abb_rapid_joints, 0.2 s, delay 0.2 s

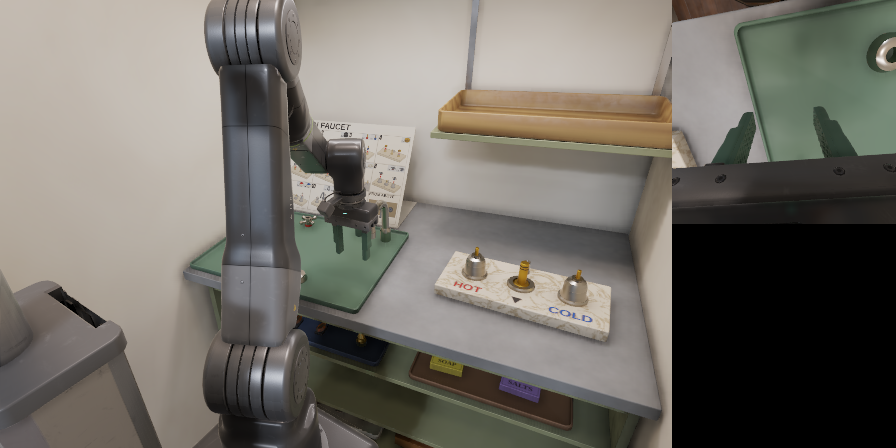R joints -26 28 97 -1 55 21, 473 124 101, 0 -1 -100, -8 100 -1, 58. Torso joints 438. Camera -201 -345 609, 70 53 -47, 58 -81 -6
MoveAbsJ [-25.6,28.1,96.8,-0.6,55.3,21.3], vmax, fine, tool0;
g_MoveTo 57.8;
Set_torso [438.2];

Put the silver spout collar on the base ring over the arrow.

MoveAbsJ [-38.8,29.4,96.6,-0.1,54.1,34.1], vmax, fine, tool0;
